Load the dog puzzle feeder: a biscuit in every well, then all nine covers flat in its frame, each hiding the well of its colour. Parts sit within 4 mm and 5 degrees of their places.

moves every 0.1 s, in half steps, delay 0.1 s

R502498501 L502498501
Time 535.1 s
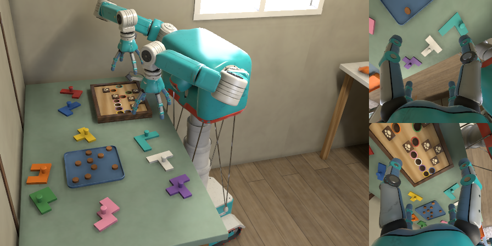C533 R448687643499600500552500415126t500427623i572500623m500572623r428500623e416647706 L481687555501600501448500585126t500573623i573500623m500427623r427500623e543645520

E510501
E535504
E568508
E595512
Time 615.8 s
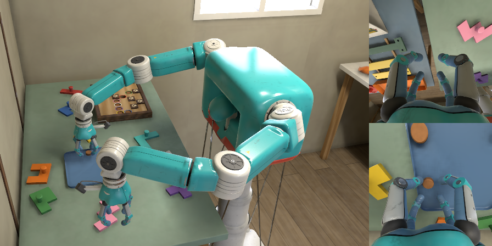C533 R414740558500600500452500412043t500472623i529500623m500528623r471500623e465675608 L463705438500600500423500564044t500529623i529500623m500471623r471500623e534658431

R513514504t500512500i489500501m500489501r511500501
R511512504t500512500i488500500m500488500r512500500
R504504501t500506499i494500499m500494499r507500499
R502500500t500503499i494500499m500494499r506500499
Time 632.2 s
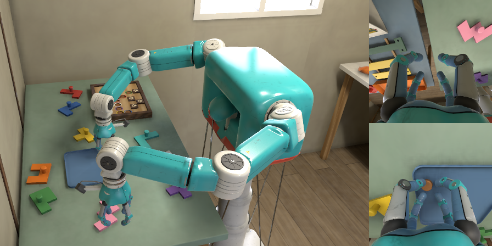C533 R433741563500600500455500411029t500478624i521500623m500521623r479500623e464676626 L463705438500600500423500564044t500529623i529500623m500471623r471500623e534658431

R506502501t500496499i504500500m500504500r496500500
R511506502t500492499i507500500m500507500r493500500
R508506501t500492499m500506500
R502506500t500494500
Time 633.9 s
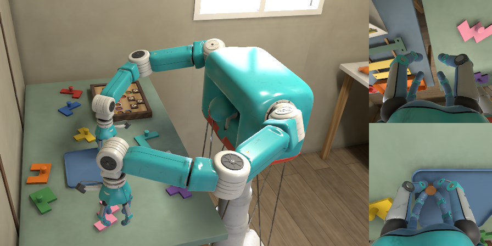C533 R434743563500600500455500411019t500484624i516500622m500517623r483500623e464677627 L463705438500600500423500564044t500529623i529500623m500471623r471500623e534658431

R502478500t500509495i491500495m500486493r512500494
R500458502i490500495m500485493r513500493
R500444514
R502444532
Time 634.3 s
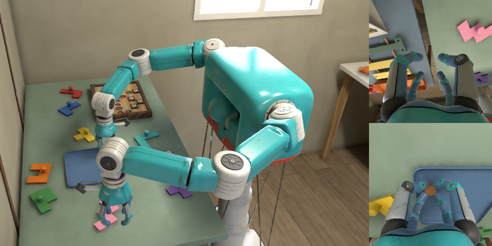C533 R434739563500600500455500411019t500485623i516500622m500517623r483500623e464675627 L463705438500600500423500564044t500529623i529500623m500471623r471500623e534658431

R498456567
R498476602e514474591
R499490622500502500500
R498496628
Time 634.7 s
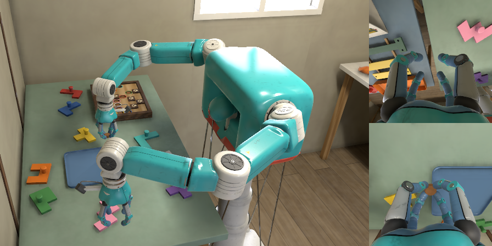C533 R434730576500600500455500411019t500485623i516500622m500517623r483500623e465669641 L463705438500600500423500564044t500529623i529500623m500471623r471500623e534658431

R498498628
R498498628
R496498629
R497496631500502500500
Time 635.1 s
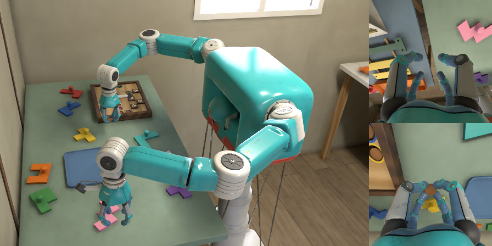C533 R433730604500600500454500411019t500485623i516500622m500517623r483500623e474665663 L463705438500600500423500564044t500529623i529500623m500471623r471500623e534658431

R498496628e553468568
R498498628
R498498630
R498498630
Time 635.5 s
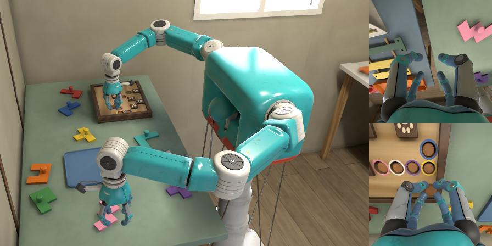C533 R432730632500600500453499412019t500485623i516500622m500517623r483500623e485659678 L463705438500600500423500564044t500529623i529500623m500471623r471500623e534658431

R498498628502502500500
R498498628
R498498628
R498498628
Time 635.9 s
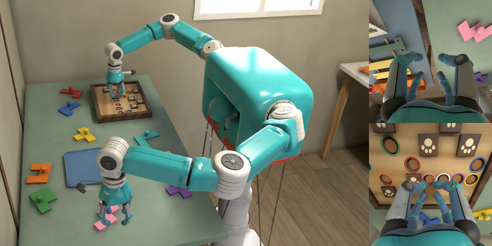C533 R432730660500600500452500412019t500485623i516500622m500517623r483500623e495655686 L463705438500600500423500564044t500529623i529500623m500471623r471500623e534658431

R498500626500502500500i491501496m500484492
R500502618
R501514589
R500524559e491512495
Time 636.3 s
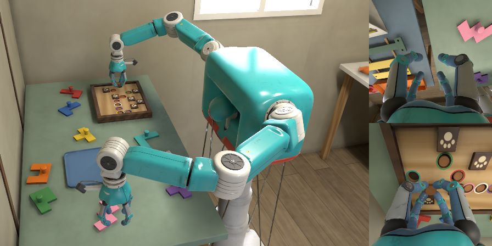C533 R431731686500600500452500412019t500485623i516500622m500517623r483500623e499654689 L463705438500600500423500564044t500529623i529500623m500471623r471500623e534658431

R501528528e491514495
R499522508e495512497
R502518500
R502512500
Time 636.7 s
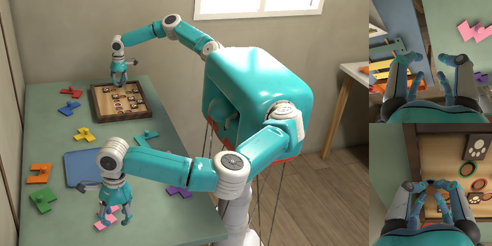C533 R431736694500600500452500412019t500485623i516500622m500517623r483500623e498657688 L463705438500600500423500564044t500529623i529500623m500471623r471500623e534658431

hold
R502502502t500511495i489501495m500482491r514501493
Rt500512494i487501494m500481490r516501492
Rt500513493i485501492m500479488r518501490
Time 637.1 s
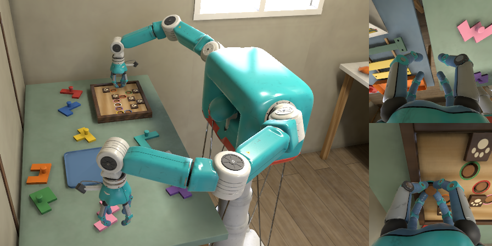C533 R431738694500600500452500412019t500485623i516500622m500517623r484500622e498658688 L463705438500600500423500564044t500529623i529500623m500471623r471500623e534658431

Rt500510495i488501494m500484491r514501493
Rt500503499i496500499m500494498r505500498
Rt500499500i501500500m500501500r499500500
Rt500498500i502500500m500502500r498500500
R502500502t500497500i503500500m500503500r496500500
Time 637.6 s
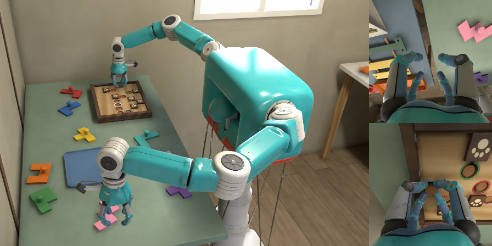C533 R431738694500600500452500412020t500484623i517500623m500518623r483500622e498658688 L463705438500600500423500564044t500529623i529500623m500471623r471500623e534658431

R502494502t500496499i504500499m500504500r495500500
R502484500t500487500i511500500m500512500r486500501
R505466491t500487500i510500500m500510500r484500501
R512454476i506500501m500506500r488500502
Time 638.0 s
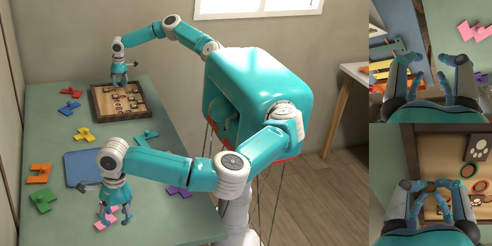C533 R431737694500600500452500412031t500479622i522500622m500523623r479500622e498657688 L463705438500600500423500564044t500529623i529500623m500471623r471500623e534658431

R526458443t500497500r498500501
R541470410t500501500
R550482390
R553492383498502500500
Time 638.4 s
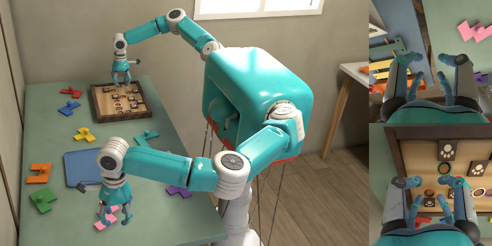C533 R436729682500600500452500412045t500470623i528500623m500529623r470500623e503650690 L463705438500600500423500564044t500529623i529500623m500471623r471500623e534658431

R554496379
R556496379
R556496377
R556498377
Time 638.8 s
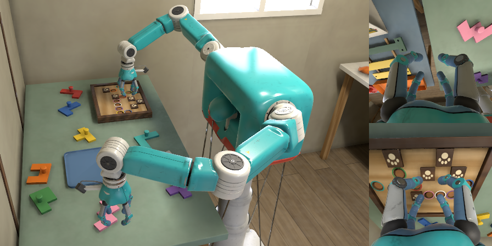C533 R448728656500600500451500413044t500471623i528500623m500529623r471500623e504647691 L463705438500600500423500564044t500529623i529500623m500471623r471500623e534658431

R554498379500502500500e462520482
R554496379
R556496379
R556498379498502500500
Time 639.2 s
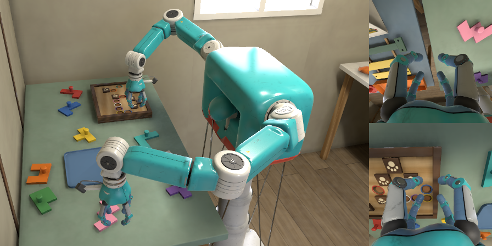C533 R459728630500600501450500413044t500471623i528500623m500529623r471500623e496652687 L463705438500600500423500564044t500529623i529500623m500471623r471500623e534657431

R556496379
R556496379
R556496379500502498500
R556498381e428546391
